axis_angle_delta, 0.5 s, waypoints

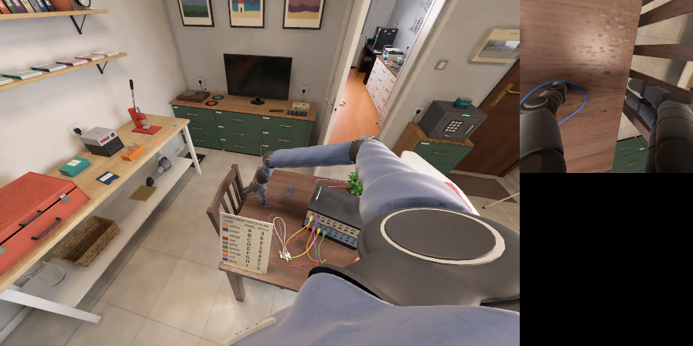R 771 -411 794, 21 18 -96, 69 67 27, 106, tips 0 -82 179, 15 47 178, -15 46 178. Base. Camera 125 -53 1733, 61 -39 -69, -54 -84 0

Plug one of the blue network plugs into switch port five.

position: 0.4 -0.5 3.5; rotation: 0.80 -0.54 -0.25 1.9; gripper: 10.8; thumb: 0.0 -0.3 -0.4; index: 0.0 -0.1 -0.1; middle: 0.0 0.0 0.0
base: 0.0 0.0 0.0
